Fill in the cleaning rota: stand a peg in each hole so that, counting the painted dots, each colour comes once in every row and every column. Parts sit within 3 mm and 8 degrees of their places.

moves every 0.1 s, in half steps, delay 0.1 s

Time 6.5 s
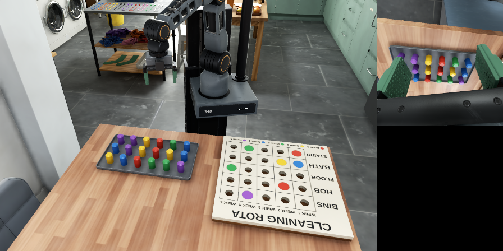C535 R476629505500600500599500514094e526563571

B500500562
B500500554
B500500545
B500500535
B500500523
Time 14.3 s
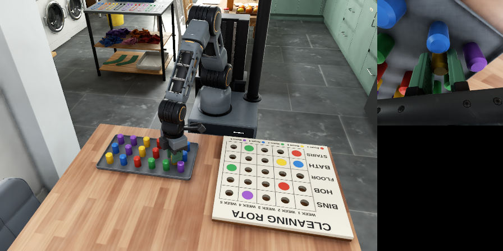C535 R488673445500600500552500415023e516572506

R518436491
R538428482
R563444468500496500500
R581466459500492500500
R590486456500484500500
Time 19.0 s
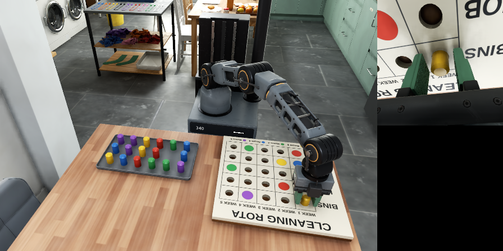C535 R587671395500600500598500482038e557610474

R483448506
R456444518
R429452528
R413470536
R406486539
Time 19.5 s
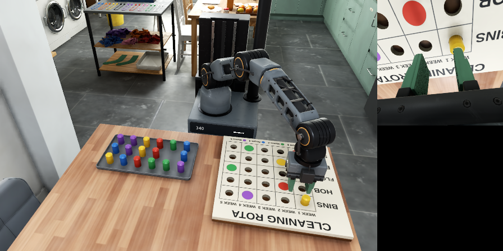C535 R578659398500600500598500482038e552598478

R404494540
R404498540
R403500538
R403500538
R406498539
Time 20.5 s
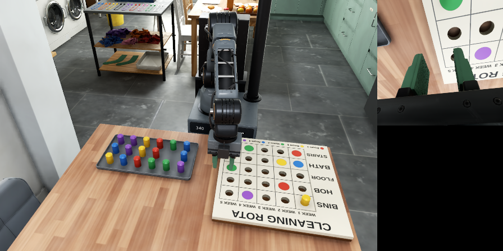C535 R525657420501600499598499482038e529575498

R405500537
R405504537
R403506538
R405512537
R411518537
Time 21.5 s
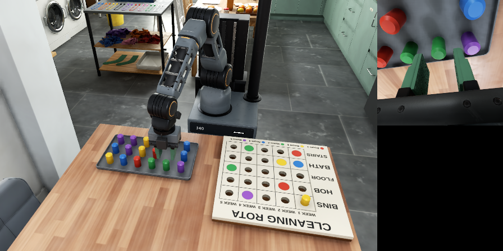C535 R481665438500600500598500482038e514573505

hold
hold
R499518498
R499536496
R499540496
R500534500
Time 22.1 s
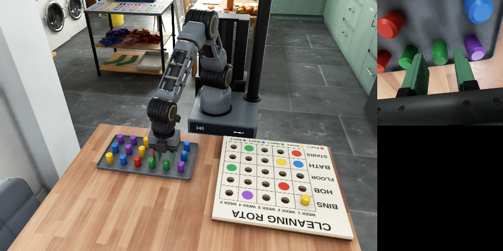C535 R481669438500600500598500482038e513575503

R500520500
hold
hold
hold
R500500500500500500462
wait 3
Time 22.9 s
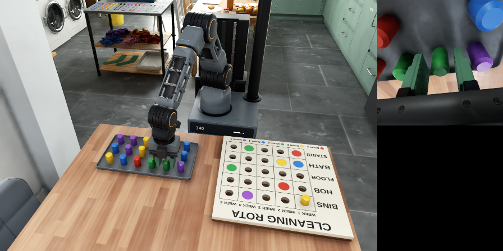C535 R481674438500600500598500482038e512576501

hold
hold
hold
hold
R500486500
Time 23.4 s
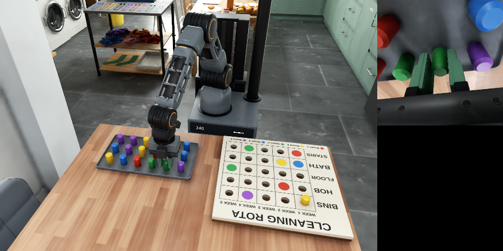C535 R481674438500600500598500482023e512576501

R500464500
R509444497
R529430487
R555436475
R577456467
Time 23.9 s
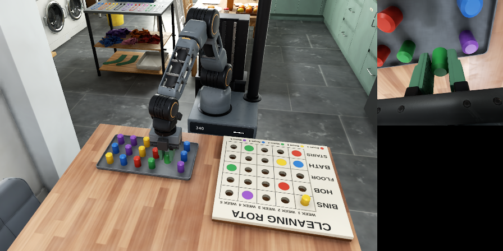C535 R484662436500600499598500482023e515573505

R590476460
R595490458
R598498460
R598500460
R595500458
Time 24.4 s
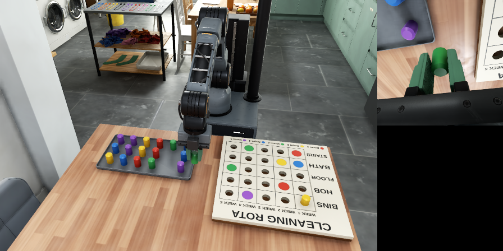C535 R508656426500600500598500482023e524573502

R595502458
R595500458
R595500458
R597500458
R597502458
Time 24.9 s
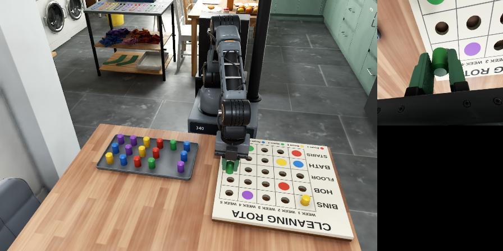C535 R535655414500600500598500482023e533578494

R596502460
R596504460
R594510459
R590520460
R572528469
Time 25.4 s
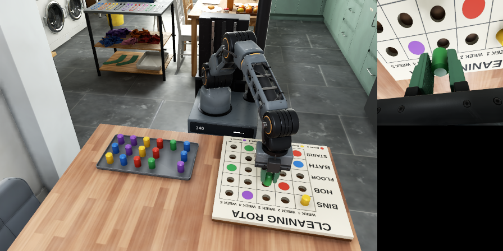C535 R562656403500600500598500482023e544589483

R546536481
R520530491
R505514496
hold
hold
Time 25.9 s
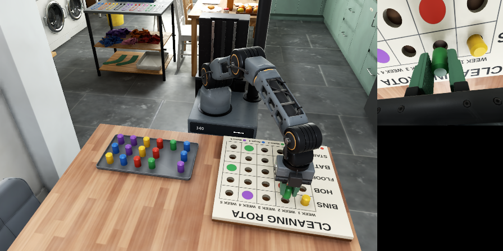C535 R573664398500600500598500482023e550598478

R500512500
R500522500
R500526500
R500524500
R500520500
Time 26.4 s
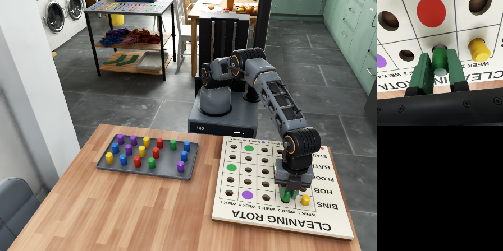C535 R573667398500600500598500482023e550599477

R500516500
R500510500
hold
hold
R500500500500500500515
hold
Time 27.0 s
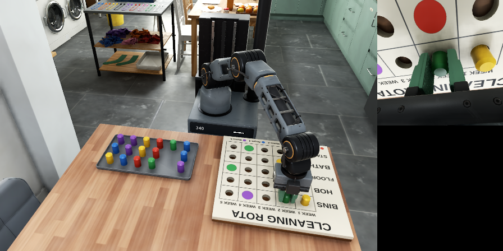C535 R573671398500600500598500482023e550600477

hold
hold
hold
hold
R500488500
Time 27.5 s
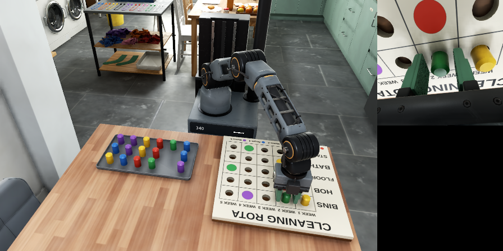C535 R573671398500600500598500482038e550600477

R498466501
R484448510
R458442526
R434452541
R419472551
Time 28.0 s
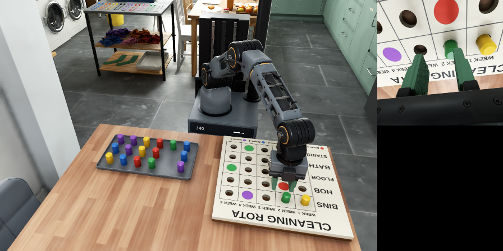C535 R567660402500600500598500482038e548594481

R414488555
R411494559
R411498559
R411500559
R412500556
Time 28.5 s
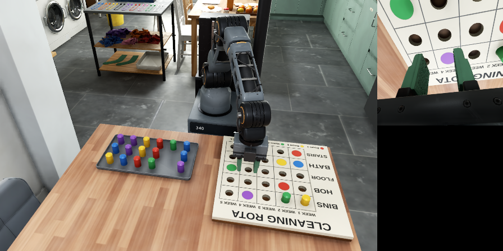C535 R543657417500600499598499482038e537578495

R412500556
R410500557
R411500559
R412502556
R412506556
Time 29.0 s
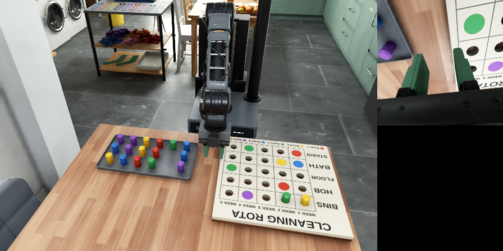C535 R519657433501600499598499482038e528570507

R414512555
R416516555
R431524545
R453530528
R476526515
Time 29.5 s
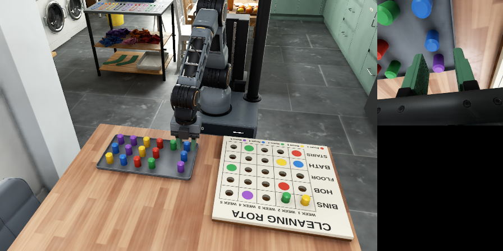C535 R497662447501600499598499482038e522567515

R491512505
hold
hold
R502520499
R503538501
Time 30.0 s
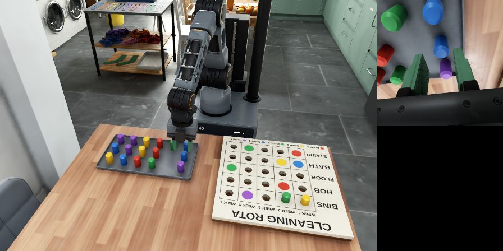C535 R495665448500600500598500482038e521568514

R503542501
R501534502
R501520502
hold
R500500500
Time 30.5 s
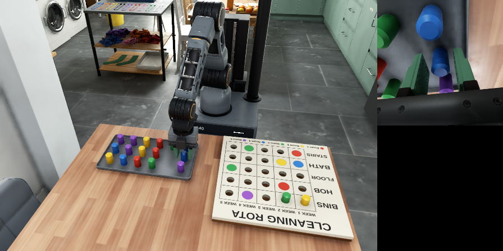C535 R496674449500600500598500482038e519570510

hold
R500500500500500500462
hold
hold
hold
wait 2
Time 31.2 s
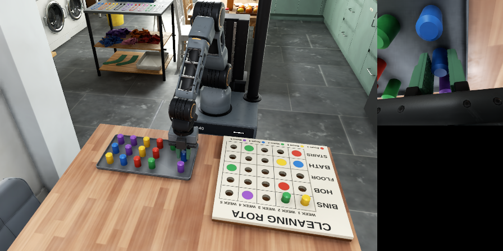C535 R496674449500600500598500482023e519570510

R499496498
R499476498
R501452497
R517432487
R538426471
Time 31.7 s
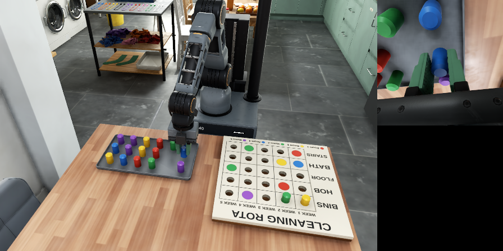C535 R496666448500600500598500482023e520568512

R562444454
R577468442
R583488435
R586496434
R587500436
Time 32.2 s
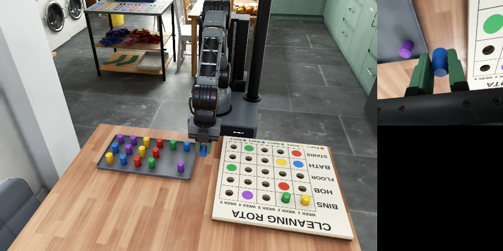C535 R518655432500600500598500482023e527570508

R586500434
R586502434
R586504434
R586504434
R586506434
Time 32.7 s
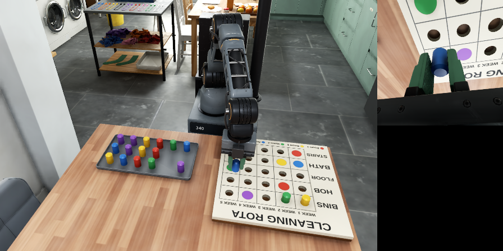C535 R539655415500600500598500482023e534576496

R583516437
R577526442
R555536458
R530538476
R511524490
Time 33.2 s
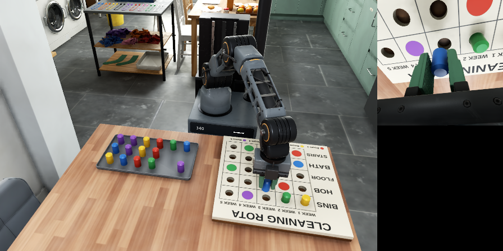C535 R559662401500600500598500482023e543591481

hold
hold
R500500500
R500502500
R500514500
R498524501
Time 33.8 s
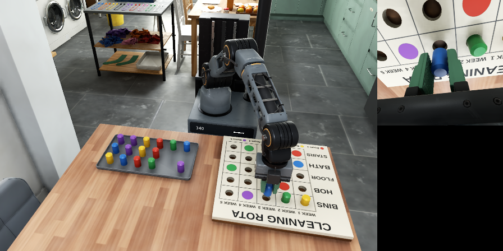C535 R559664400500600500598500482023e544592481

R497526499
R498524501
R500522500
R500518500
R500510500
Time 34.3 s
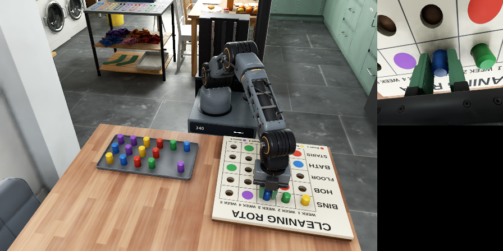C535 R559671400500600500598500482023e544594479

R500502500
hold
hold
R500502500500500500515
hold
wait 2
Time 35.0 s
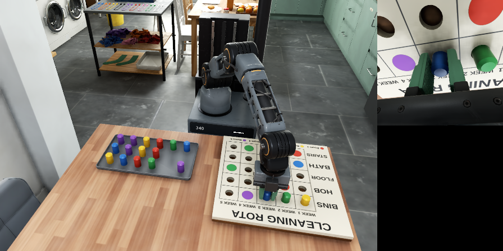C535 R559671400500600500598500482024e544594479

hold
hold
R500486500
R500464500
R484448508
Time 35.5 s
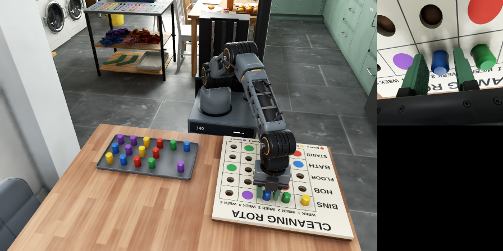C535 R559669400500600500598500482038e544594479

R458444524
R435454539
R420470549
R412486552
R409496553
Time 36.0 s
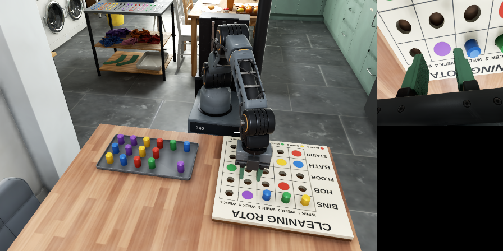C535 R541658411500600499598500482038e535580491

R409500555
R411500554
R411498554
R411500554
R411500552
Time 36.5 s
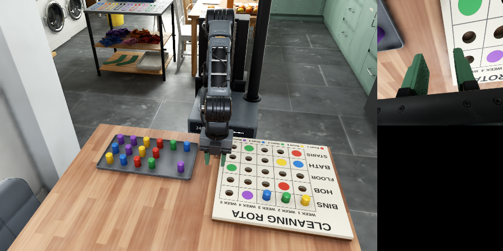C535 R519657425500600499598499482038e528574501

R409500553
R409500553
R411500554
R411502554
R411506552
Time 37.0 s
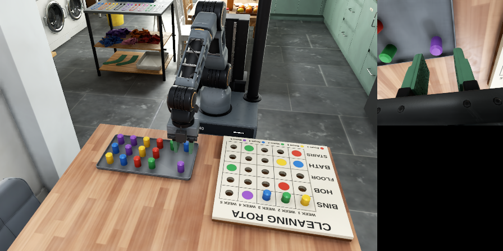C535 R494658440500600500598499482038e521569510

R412510552
R416518550
R430524541
R452530526
R475526513
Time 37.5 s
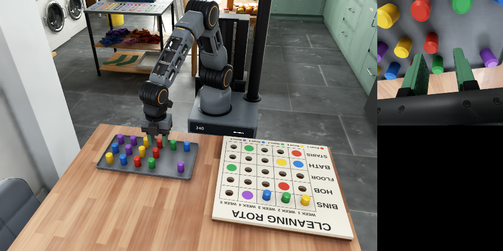C535 R473662453500600500598499482038e514569514

R491512505
hold
hold
hold
R499518498
R499536496
